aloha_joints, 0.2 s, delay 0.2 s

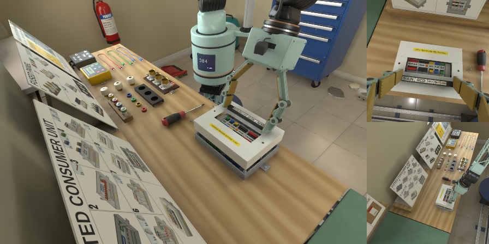R joints -35 39 100 -34 36 -91, 786 392 111, 33 -17 -93, -45 -89 0, 147. Torso joints 41. Base. Camera 1275 465 534, -63 -39 -67, -44 89 -10
[-0.609, 0.674, 1.746, -0.599, 0.621, -1.588, 0.83, 0.041, 0.000, 0.000, 0.000]

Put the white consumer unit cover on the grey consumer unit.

[-0.611, 0.691, 1.754, -0.624, 0.601, -1.557, 0.78, 0.041, 0.000, 0.000, 0.000]
